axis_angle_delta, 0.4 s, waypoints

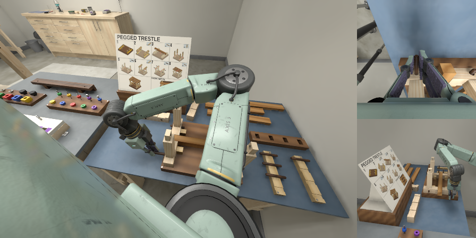R 373 271 69, 11 -29 -95, 93 36 0, 11. Base. Head 31 49. Camera 223 41 574, 56 34 -75, 52 -85 0

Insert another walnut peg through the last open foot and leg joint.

position: 0.4 -1.0 0.0; rotation: 0.10 0.75 -0.66 0.4; gripper: 0.0
